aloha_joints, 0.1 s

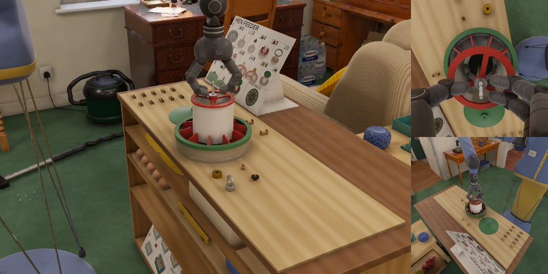R joints 108 46 -124 120 -65 0 0, 645 -267 185, 1 0 -100, -95 33 -1, 33, tips 0 -28 158, 15 27 160, -15 27 160. Torso joints 785. Base. Camera 66 -1439 706, 38 81 -46, 90 -43 -1
[1.893, 0.798, -2.171, 2.096, -1.141, 0.005, -0.004, 0.21, 0.000, -0.028, 0.158, 0.015, 0.027, 0.160, -0.015, 0.027, 0.160, 0.785, 0.000, 0.000, 0.000]

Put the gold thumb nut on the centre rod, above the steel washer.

[1.929, 0.806, -2.149, 2.114, -1.174, 0.041, 0.009, 0.22, 0.000, -0.028, 0.158, 0.015, 0.028, 0.160, -0.015, 0.027, 0.160, 0.785, 0.000, 0.000, 0.000]
